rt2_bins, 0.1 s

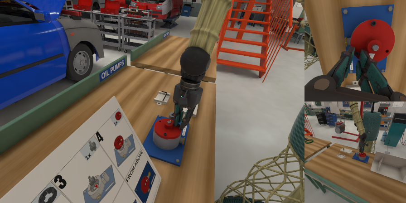R 562 -59 92, 0 0 -100, 86 -51 0, 16. Base. Camera 633 423 477, 8 -83 -55, -99 -14 8

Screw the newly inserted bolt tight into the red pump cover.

0 130 128 128 128 128 173 218 128 128 128
